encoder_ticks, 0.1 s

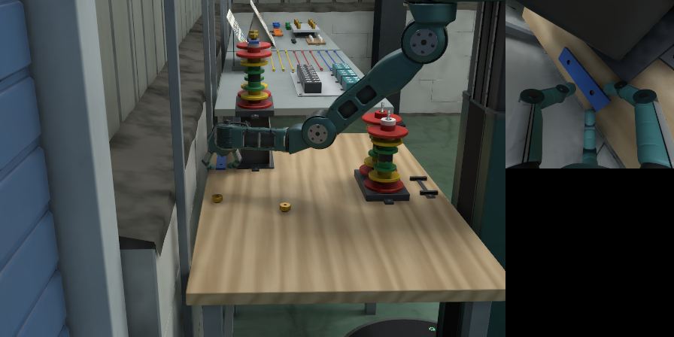R joints 17 39 49 -77 -63 -94, 600 -338 25, 12 -60 -79, -14 78 -62, 50, tips 0 -33 152, 29 17 152, -29 17 152. Torso joints 572. Base. Camera 480 1436 650, 1 -94 -35, -100 -1 -1
2236,2495,2607,1169,1329,978,50,0,-33,152,29,17,152,-29,17,152,572,0,0,2048

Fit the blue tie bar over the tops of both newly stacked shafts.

2240,2499,2598,1167,1335,984,50,0,-33,152,29,17,152,-29,17,152,572,0,0,2048
